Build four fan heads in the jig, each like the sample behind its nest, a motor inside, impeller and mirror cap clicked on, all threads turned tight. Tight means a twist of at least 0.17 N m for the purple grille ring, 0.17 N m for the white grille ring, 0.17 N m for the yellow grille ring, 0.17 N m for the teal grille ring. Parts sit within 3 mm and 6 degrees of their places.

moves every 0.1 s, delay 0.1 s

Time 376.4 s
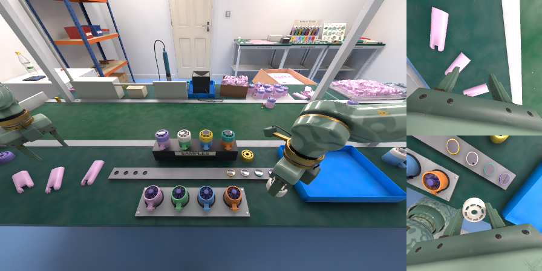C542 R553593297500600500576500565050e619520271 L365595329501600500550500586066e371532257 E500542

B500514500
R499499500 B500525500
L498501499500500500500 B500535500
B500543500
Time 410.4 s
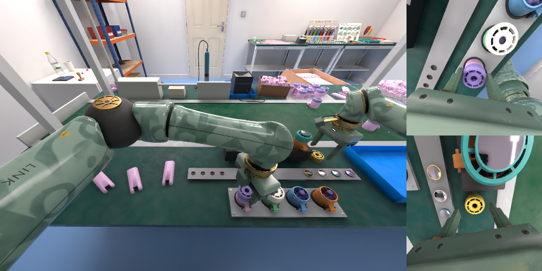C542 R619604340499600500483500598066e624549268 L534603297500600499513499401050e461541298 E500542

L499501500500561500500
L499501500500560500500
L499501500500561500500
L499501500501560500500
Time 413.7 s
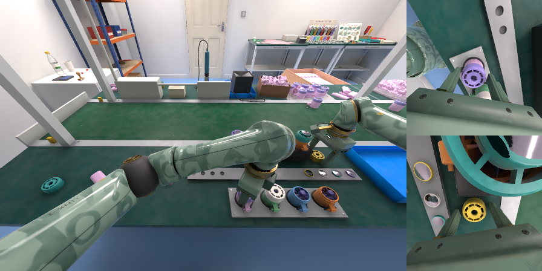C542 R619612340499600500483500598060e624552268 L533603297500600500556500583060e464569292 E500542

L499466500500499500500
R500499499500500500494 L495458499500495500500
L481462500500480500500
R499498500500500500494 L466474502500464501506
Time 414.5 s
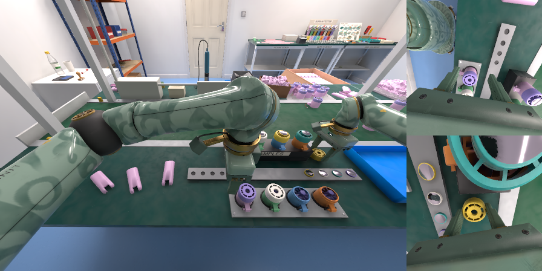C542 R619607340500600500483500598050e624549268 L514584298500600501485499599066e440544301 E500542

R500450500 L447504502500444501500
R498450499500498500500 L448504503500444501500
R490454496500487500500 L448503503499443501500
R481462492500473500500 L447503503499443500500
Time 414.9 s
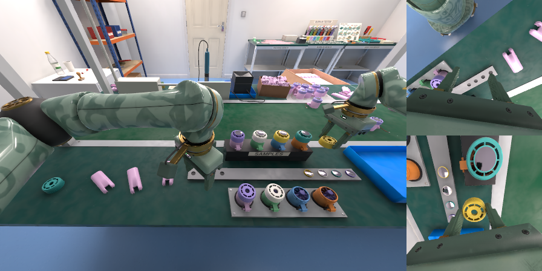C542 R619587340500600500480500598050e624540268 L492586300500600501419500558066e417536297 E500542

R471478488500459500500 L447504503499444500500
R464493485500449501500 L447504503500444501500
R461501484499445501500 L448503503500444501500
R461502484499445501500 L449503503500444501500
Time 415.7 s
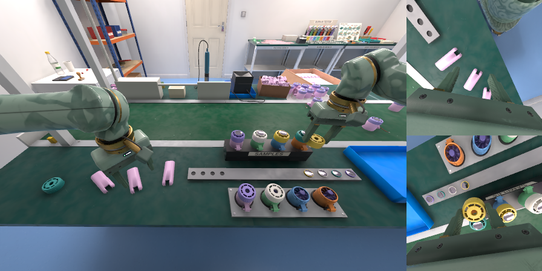C542 R590581329501600501400501494050e625535267 L449589303501600500446500416066e381529272 E500542

R461502484499444501500 L449503503500445501500
R461502484500444501500 L449503503499444501500
R461502484500445502500 L449503503499445501500
R461502484499445502500 L449503503500445501500
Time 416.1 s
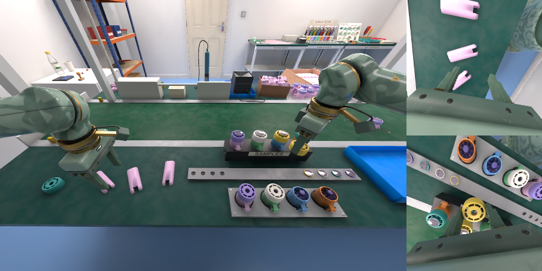C542 R574582323501600501435501424050e623534270 L428590304501600499523499403066e371531257 E500542

R461502484500444501500 L449503504500445501500
R461502484500444501500 L449503504500444501500
R461502484500444501500 L449502504500444501500
R461502484499445501500 L449502503500445501500
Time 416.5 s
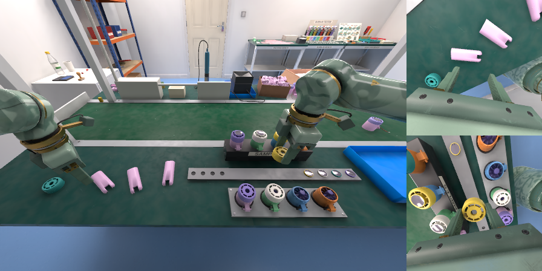C542 R557583316500600500510500401050e617531277 L407591306501600500586499449066e365535244 E500542

R462502484500445501500 L449503503500445500500
R462502484500444501500 L449503504500445500500
R462502484500444501500 L449503504500445501500
R461502484500445501500 L451505504500447501500
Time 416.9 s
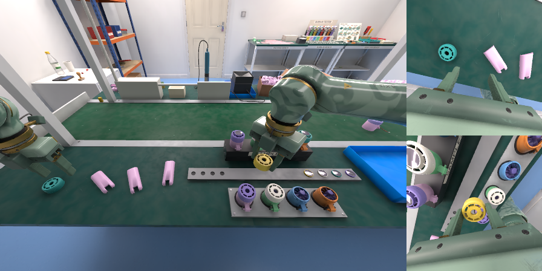C542 R541584310500600500579500438050e607528284 L386593307501600500597499525066e363538237 E500542

R461502484500444501500 L458516502500455501500
R461502484499444501500 L469526502500466500500
R462502485499445501500 L483528501500481500500
R462502485500445501500 L495522500
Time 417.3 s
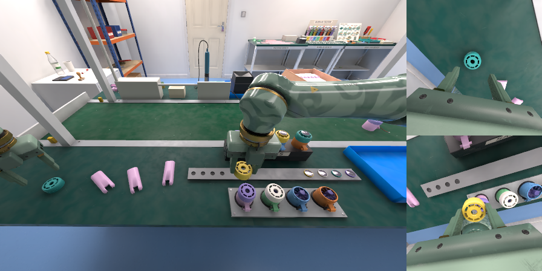C542 R523585302500600499597500524050e594525292 L369602308501600500565499576066e363540236 E500542

R464505485500447501500 L500512500
R468509486500453501500 L501504500
R479514491500469501500
R491516496500486501500
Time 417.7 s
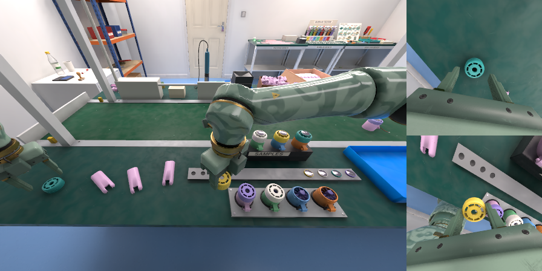C542 R511588297501600500565500576050e581524296 L369605308501600500564499577066e363541236 E500542

R498511499
R500505499
hold
hold
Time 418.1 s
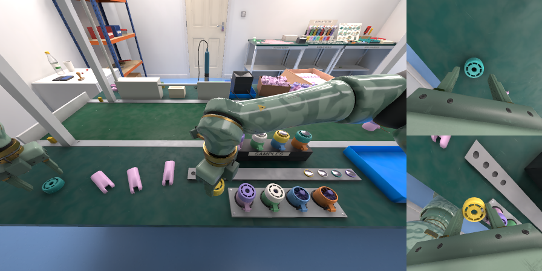C542 R509592297500600500561500580050e581526297 L369605308501600500565499576066e363541236 E500542

hold
L500508499
L500517499
L500521499
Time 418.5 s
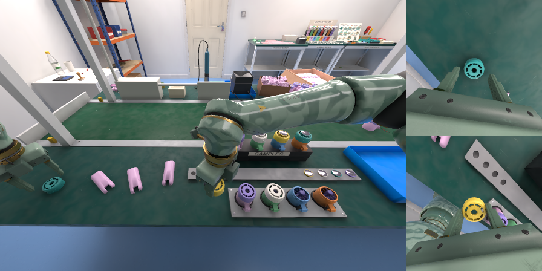C542 R509592297500600500561500580050e581526297 L369609308501600500565500576066e363541237 E500542

L500518500
L500510500
hold
hold
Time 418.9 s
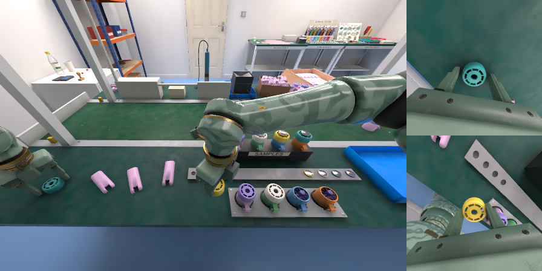C542 R509592297500600500561500579050e581526297 L369614308501600500565500576066e363542238 E500542

L500499499500499500494
hold
L500499499500500500494
hold
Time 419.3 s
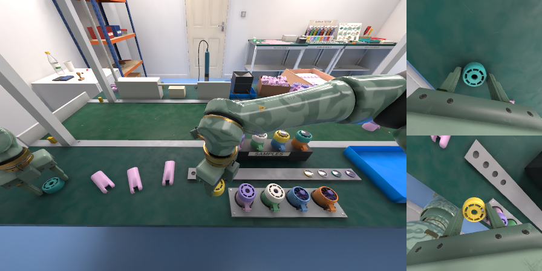C542 R509592297500600500561500579050e581526297 L369614308501600500564500577054e363542238 E500542

L500500500500500500494
hold
L500500500500500500494
hold
L500498499
L500490499
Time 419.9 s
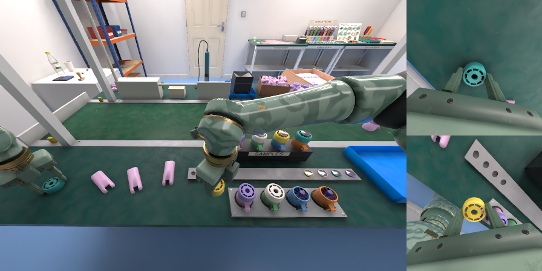C542 R509592297500600500561500579050e581526297 L369614308501600500564500577050e363542238 E500542

L501480500
L505467499
L511460498
L526467495500499501500
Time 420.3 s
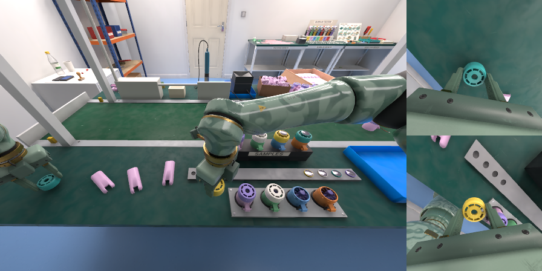C542 R509592297500600500561500579050e581526297 L370604308501600500564499577050e363541236 E500542

L542479493500498500500
L552489491500498500500
Re500500501 L555495491499498499500e502492510
L555497490499498499500e504489515
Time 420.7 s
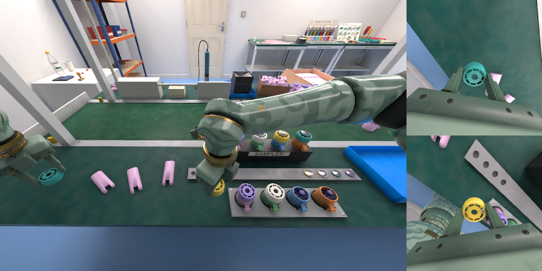C542 R509592297500600500561500579050e581526297 L391596305500600501562500578050e363539237 E500542

L555496491500498500500
L556497489500498500500
L556498490499498499500
L555498491499498499500
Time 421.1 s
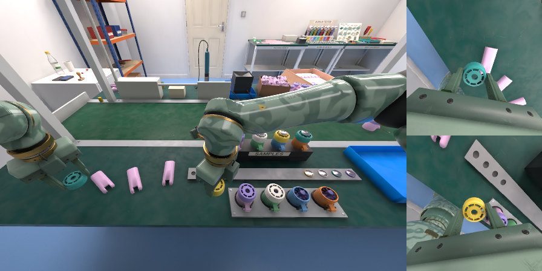C542 R509592297500600500561500579050e581526297 L410594302499600501560500580050e366534246 E500542

L556497491500498499500
L553497490500498499500
L549497491500498499500e522481535
L538498493500498499500e520484528
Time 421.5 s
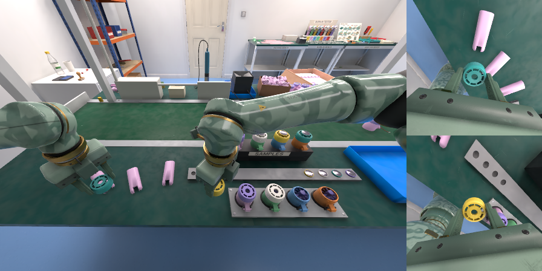C542 R509592297500600500561500579050e581526297 L434593298499600500557500582050e373527261 E500542

L527499495
L513500497
hold
hold
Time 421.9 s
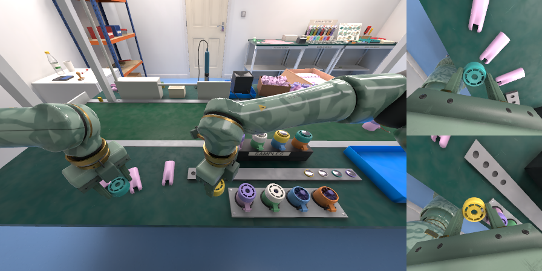C542 R509592297500600500561500579050e581526296 L441593297500600501556500583050e377524265 E500542

hold
B500499500
B500493500
B500482500
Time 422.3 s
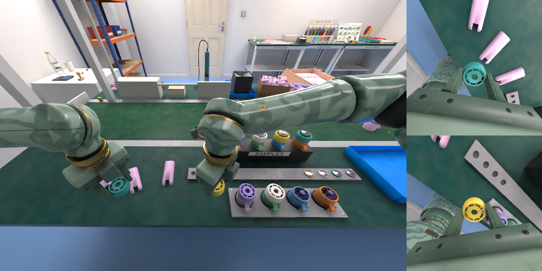C542 R509592297500600500561500579050e582526297 L441593297500600500556499583050e378524265 E500542

B500469500
B500457500
B501448500
B501440500
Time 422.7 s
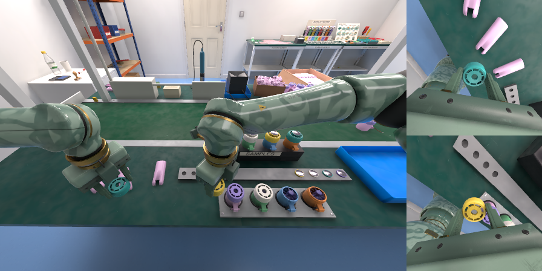C542 R509592297500600500561500579050e584526297 L441593297500600500557499583050e380524266 E500542

B500435499
B500433499
L501499499 B500434500
B501438500
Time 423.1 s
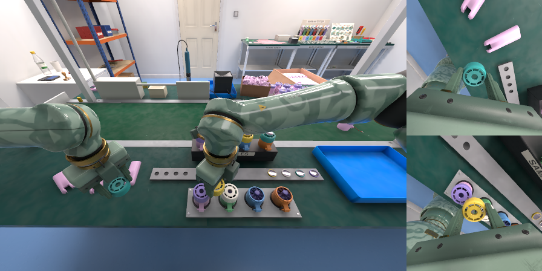C542 R509592297500600500561500579050e584526297 L441593297500600501556499583050e380524266 E500542

B501445500
B501454500
B500465500
B500477499
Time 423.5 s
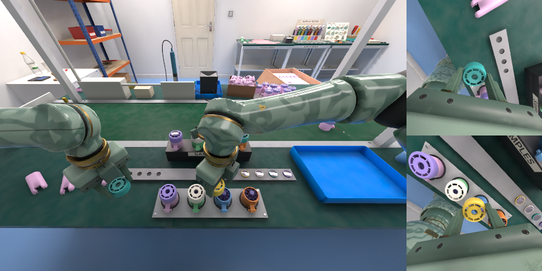C542 R509592297500600500561500579050e582526296 L441593297500600500556500583050e378524266 E500542

hold
hold
hold
hold
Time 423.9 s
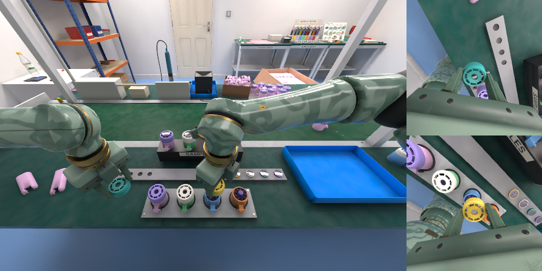C542 R509592297500600500561500580050e581526297 L442593297500600500557499583050e377524266 E500542

hold
hold
hold
R499503498500497500500
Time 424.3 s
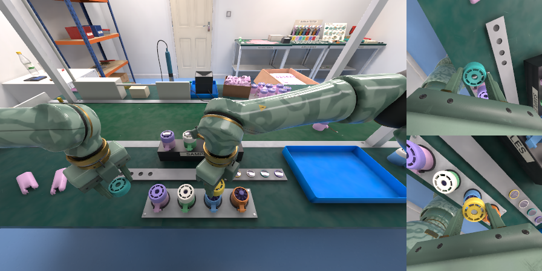C542 R509592297500600500561500579050e581526297 L442593297500600500557499583050e377524266 E500542

R498508497500493500500
R498516497500493500500
R499521498500496500500
R500520499
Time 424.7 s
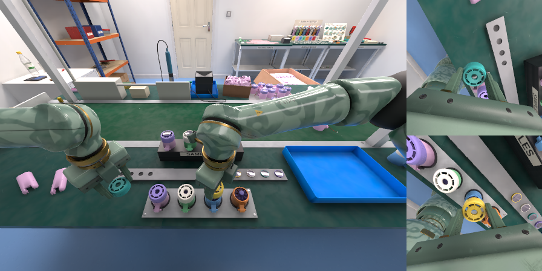C542 R509597296500600500554500584050e579529298 L442593297500600500556499583050e377524266 E500542

R500514500
R500507499
R500504500500503500500
R500504500500523500500
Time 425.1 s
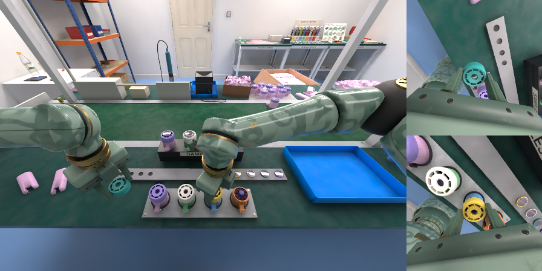C542 R508601296500600500554500584050e579531298 L441593297500600501556499583050e377524266 E500542

R500504500500546500500
R500504500500558499500
R500504500500561499500e503519501
R501504500500561499500e504521501
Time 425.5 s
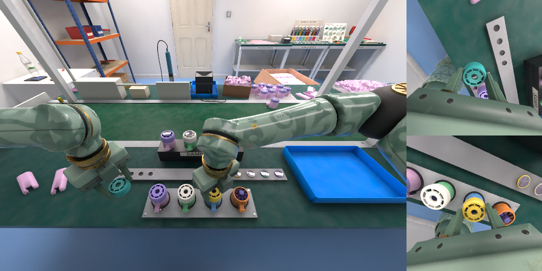C542 R508601296500600500593500536050e580535298 L441593297500600501557499583050e377524266 E500542

R501504499500560500500
R501504499500561499500
R501504499500561499500
R501504499500561499500
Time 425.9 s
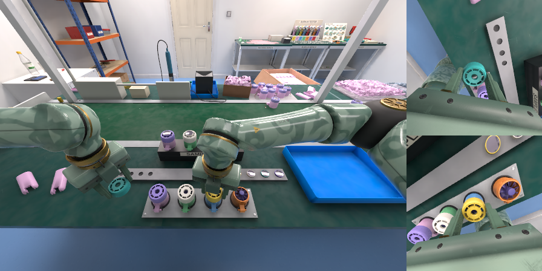C542 R508601296500600500588500453050e581542298 L441593297500600500557499583050e377524266 E500542

R501504499500560499500e501522499
R501503499499560499500
R501503499499561500500
R501503499499561499500
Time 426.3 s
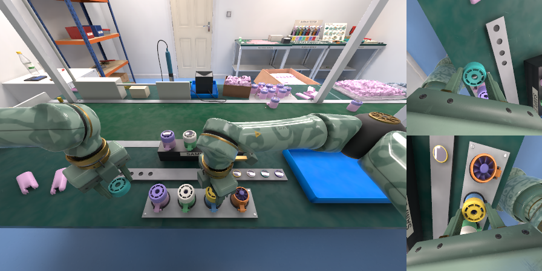C542 R508601296500600500522501402050e581549298 L442593297500600501557499583050e377524266 E500542

R501503499499561499500e498522497
R501503499500561499500
R500503499500561499500
R500503499499560499500
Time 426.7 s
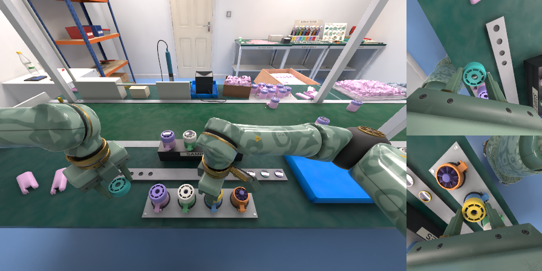C542 R508601296500600501440501420050e580557297 L441593297500600501557499583050e377524266 E500542

R500503499500561499500e499509498
R500503499500561500500e500505499
R500503499500560499500e500504499
R500503499500560499500e500504499
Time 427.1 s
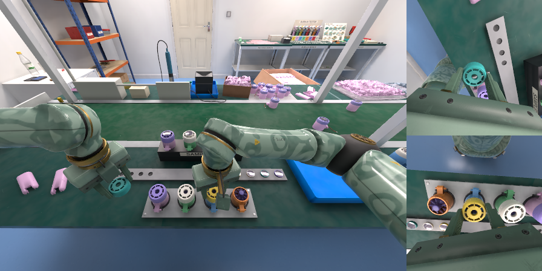C542 R508601297500600501400500493050e580559297 L441593297500600501557499582050e377524266 E500542

R500503499500561499500e500501500
R500503499500561500500e501501500
R500503499499561500500e500501500
R500502499499561499500e500501500
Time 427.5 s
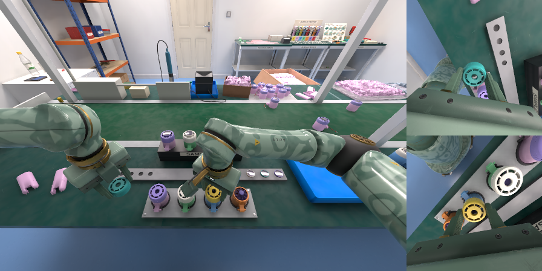C542 R509601296500600501429499571050e580559296 L441593297500600500557499583050e377524266 E500542

R500502499499561499500e499504499
R500502499500560499500
R500502499500560499500
R499502499500561500500
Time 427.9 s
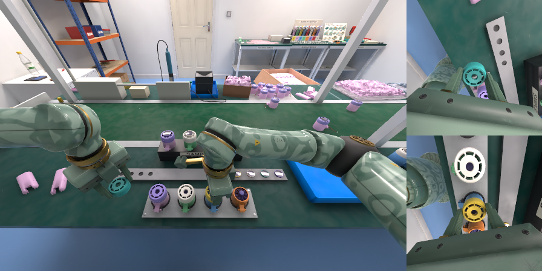C542 R509601296500600501507499600050e579563296 L441593297500600501557499583050e377524266 E500542

R499502499499557500500
R499502499499537500500
R499502499499515500500
hold
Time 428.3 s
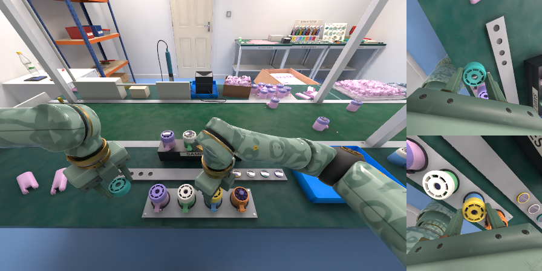C542 R509601296501600500565500576050e578567295 L441593297500600501556499583050e377524266 E500542

hold
R500502499500501501510
hold
R500502499499500500500
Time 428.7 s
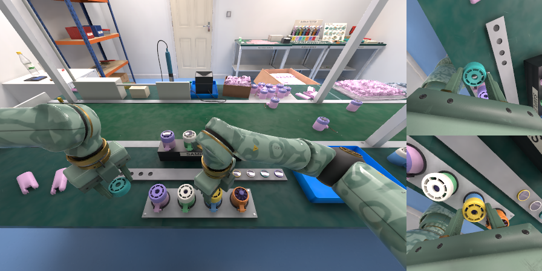C542 R509602296500600501566499575060e578568294 L441593297500600500557499583050e377524266 E500542

hold
R500499500500496500500
R500499500500476501500
R500499500500455501500
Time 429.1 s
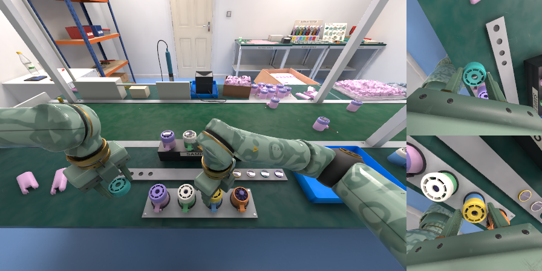C542 R509602296500600500562500578060e578567295 L441593297500600501557499582050e377524266 E500542

R500499499500443500500e503484504
R500499499500441500500
R500500499499440501500
R500500500499441501500
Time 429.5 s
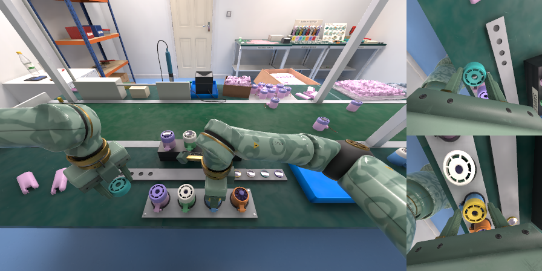C542 R508602296501600500486500599060e580560296 L441593297500600501556499583050e377524266 E500542

R501499500500441501500
R500499500500440501500
R500499499500440501500
R500500499500440501500
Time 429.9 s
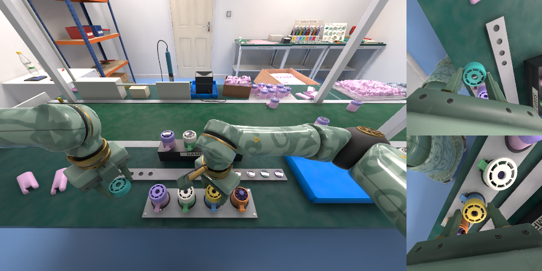C542 R508602296500600500416500555060e581551298 L441593297500600500557499583050e377524266 E500542

R500500499500440501500
R500499500500441501500
R500499500500441501500
R501499500500440501500
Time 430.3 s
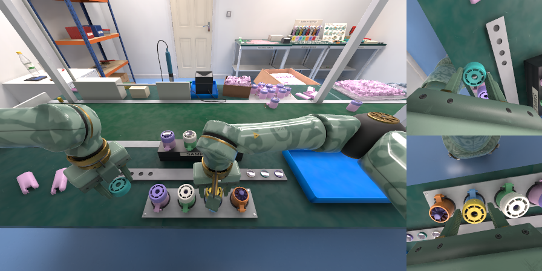C542 R508602296500600500404500473060e581544298 L441593297500600500557499583050e377524266 E500542

R500499499500440501500
R500499499500441501500
R500500499500440500500
R500500500500441500500
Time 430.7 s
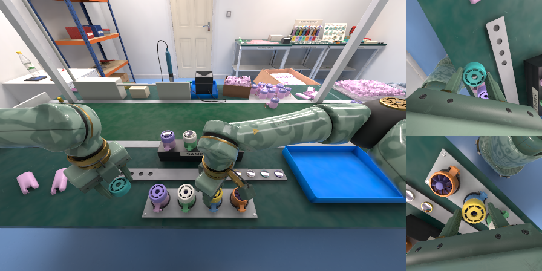C542 R509602296500600500458500409060e580537298 L441593297500600500557499583050e377524266 E500542

R500499500500441501500e499489500
R500499500500440501500
R501499499500440501500
R500499499500440501500
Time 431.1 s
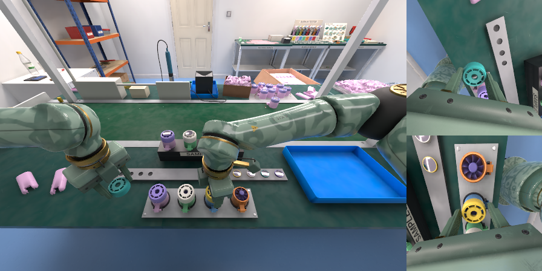C542 R508602296500600500542500409060e579531298 L441593296500600500556500583050e377524265 E500542

R500499499499441501500
R500500500500441500500
R500499500500441500500
R500500499500440501500
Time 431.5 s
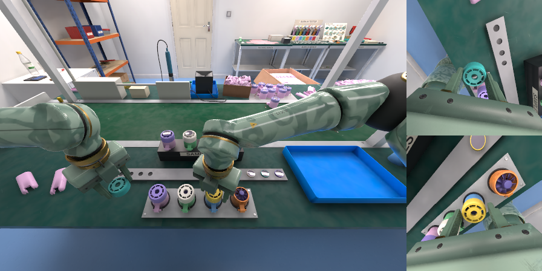C542 R508602296500600500596500472060e578526297 L441593296500600500556499583050e377524265 E500542

R500499500500440501500
R501499500500440501500
R500499500500440500500
R500500499500444500500
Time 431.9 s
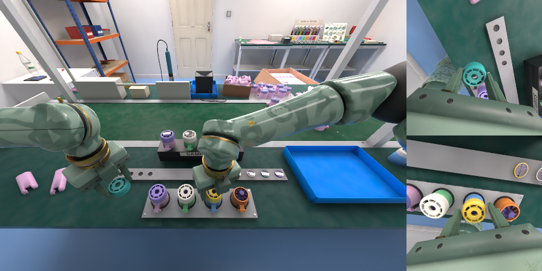C542 R509602296500600500584500554060e577522297 L441593296500600500557499583050e377524265 E500542

R500500499500464500500
R500500499500485500494
R500499500
R500499500500501500494
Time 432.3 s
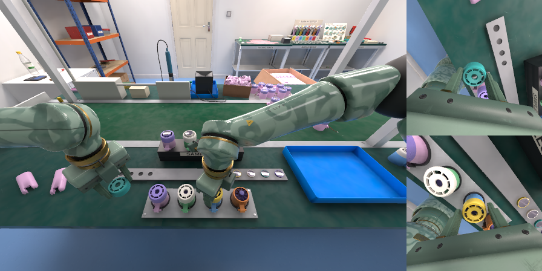C542 R508602296500600500553500585054e576520296 L441593296500600500557499583050e377524265 E500542

hold
R500499499500500500494
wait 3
R500501500
R500503500500504500500
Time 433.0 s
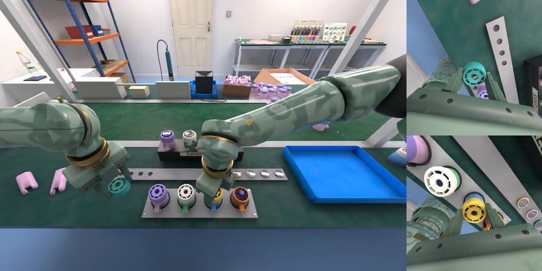C542 R508602296501600500553500585050e576520296 L441593296500600500556499583050e377524265 E500542

R500502500500524500500
R500502500500546500500
R500502500500558500500
R500502499500560499500
